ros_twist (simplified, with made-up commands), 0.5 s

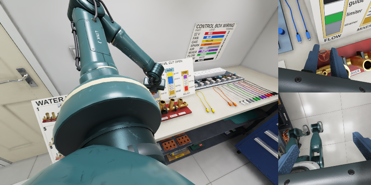R 308 -280 368, 0 0 -100, 0 -100 0, 110. L 301 514 160, 25 43 -87, 87 -49 0, 22. Base. Head 71 38. Camera 57 81 533, 26 74 -62, 95 -33 0

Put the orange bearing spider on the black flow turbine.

right_twist: {linear: {x: 0.000, y: 0.000, z: 0.000}, angular: {x: 0.00, y: 0.00, z: 0.00}}
right_gripper: {position: 0.110}
left_twist: {linear: {x: 0.056, y: -0.119, z: -0.021}, angular: {x: 0.00, y: 0.00, z: -0.03}}
left_gripper: {position: 0.014}
cmd_vel: {linear: {x: 0.000, y: 0.000}, angular: {z: 0.000}}
head: {pan: 0.00, tilt: 0.00}
